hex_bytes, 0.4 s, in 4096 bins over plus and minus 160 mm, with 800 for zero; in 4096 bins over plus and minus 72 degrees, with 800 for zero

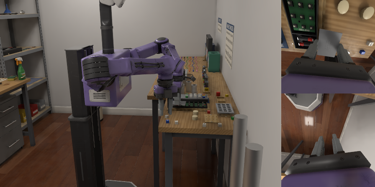R 97 447 1200, 0 100 0, 98 0 19, 28. L 197 521 1569, 1 100 -1, -23 -1 -97, 60. Base. Camera 589, -1 29 96, 100 3 0

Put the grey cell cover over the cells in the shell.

800800800800800800B417F26527D48027FD32C768800800800
